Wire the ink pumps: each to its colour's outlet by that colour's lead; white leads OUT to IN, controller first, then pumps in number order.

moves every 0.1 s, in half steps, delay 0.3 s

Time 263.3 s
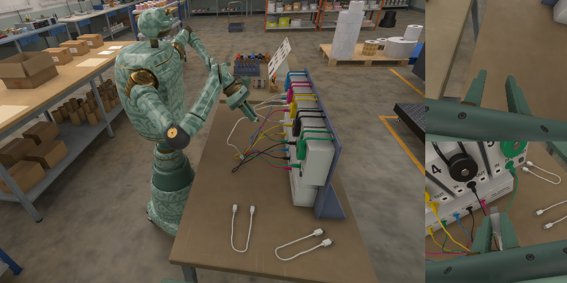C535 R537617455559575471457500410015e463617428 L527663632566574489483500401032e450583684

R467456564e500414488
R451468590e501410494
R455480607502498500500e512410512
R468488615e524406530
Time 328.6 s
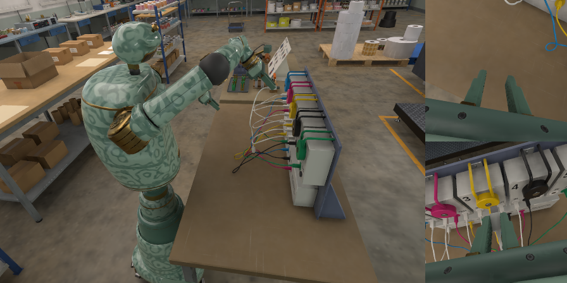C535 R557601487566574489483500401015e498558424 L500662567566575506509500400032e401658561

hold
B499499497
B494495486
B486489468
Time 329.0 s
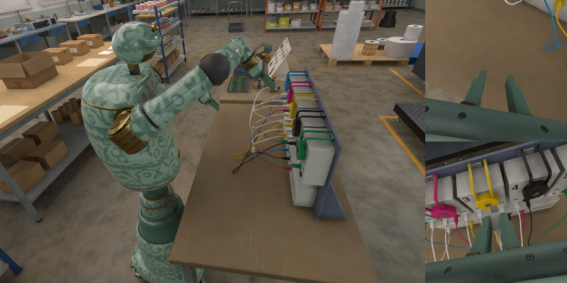C535 R558602487566574489484500401015e498558424 L500662567566575506509500400032e401658561

B479483451
B474479440
B473478438
B475480443
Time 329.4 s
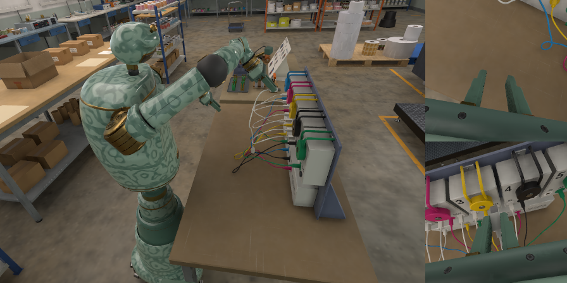C535 R557602480566574486479499402015e495558418 L503663562566575503504499400032e403658559

B481484455
B488490472
hold
hold
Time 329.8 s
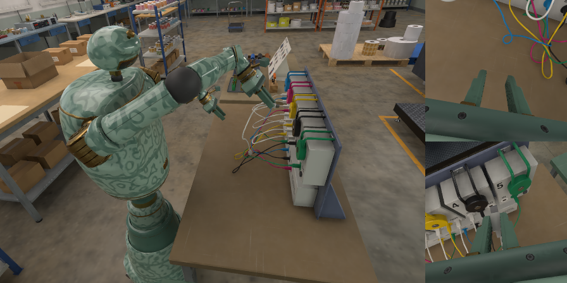C535 R547601444563574475463500407015e476558396 L508662535566575491487500401032e410658550

hold
hold
hold
hold
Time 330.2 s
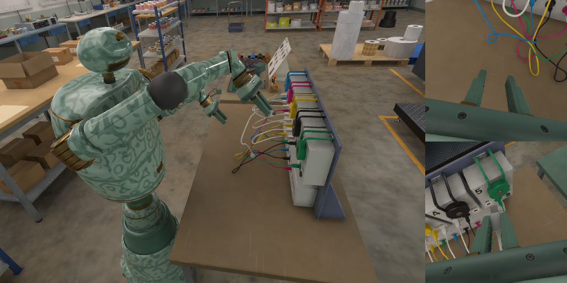C535 R544602435561574472458500409015e470558390 L509662527566575488482500402032e412658548

hold
hold
hold
hold
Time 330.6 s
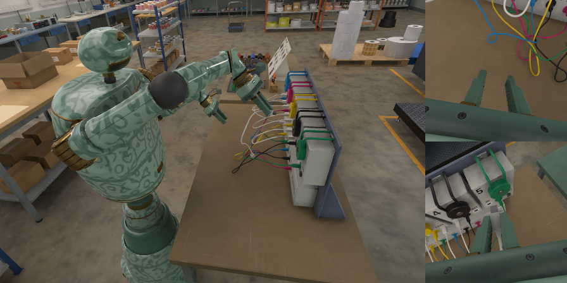C535 R544602435561574472458500409015e470558390 L509662528566575488482500402032e412658548

R498502500
R498506500
R496518501
R492530503
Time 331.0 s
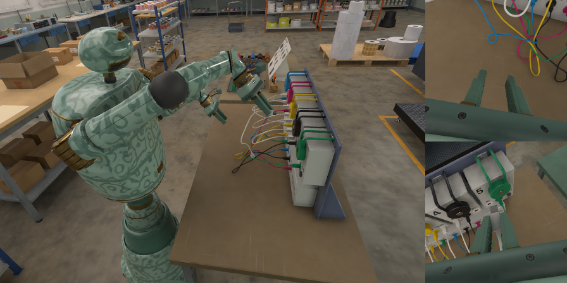C535 R544602435561574472458500409015e470558390 L509662528566575488482500402032e412658548

R489542505
R483548504
R471554502
R458560498
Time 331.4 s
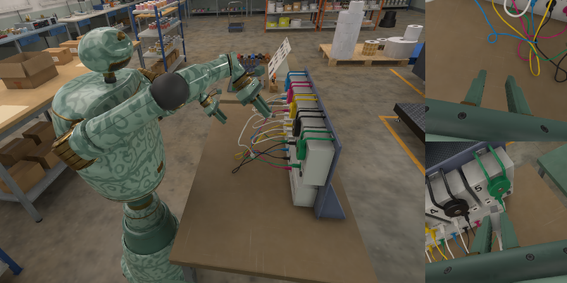C535 R543605436561574472458500409015e471559390 L509662528566575488482500402032e412658548

R448564497502500502500
R442566496
R442570494500498502500
R447574489500496500500
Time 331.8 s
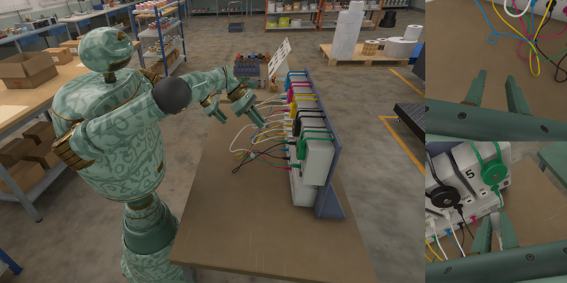C535 R537617436561574472458500409015e472560388 L509662528566575488482500402032e412658548

R454582481500492500500
R461588474500488502500
R464590469500486502500
R464590467500486500500
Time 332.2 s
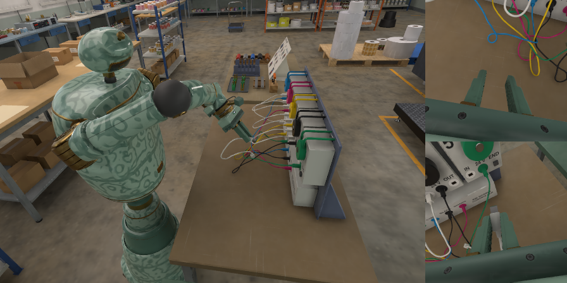C535 R526631435562574473460500408015e473562385 L509662528566575488482500402032e412658548

R466592467500486500500
R468592467500484500500
R471590464500482502500e512588445
R473590462500478502500e504616416
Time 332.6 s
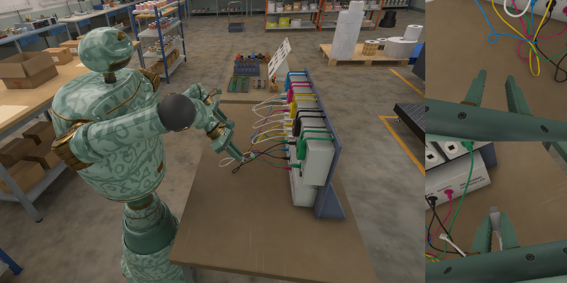C535 R518650428564574479468500405015e475569380 L509662528566575488482500402032e412658548

R478588458500476500500e488628401
R478584456500474500500e470622401
R480580455498472500500e457604407
R482572453498472500500e453572419
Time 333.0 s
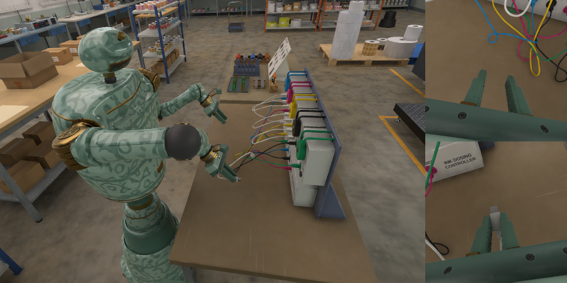C535 R512669421565575488481500402015e478587368 L509662528565575488482500402032e412658548

R485558449500472500500e448548422
R489542448500472500500e450524426
R491534448500472500500e451514433
R492526454500476500500e453508443
